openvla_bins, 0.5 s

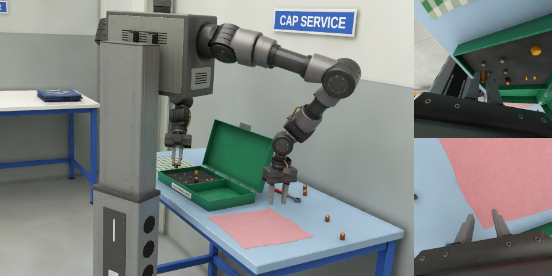R 245 218 1723, -6 96 26, -95 2 -31, 38. L -127 103 2046, -6 95 -31, 100 6 0, 15. Base. Camera 659, 5 -97 -23

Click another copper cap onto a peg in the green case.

203 145 72 125 147 133 88 125 138 124 128 131 128 0 128 128 128
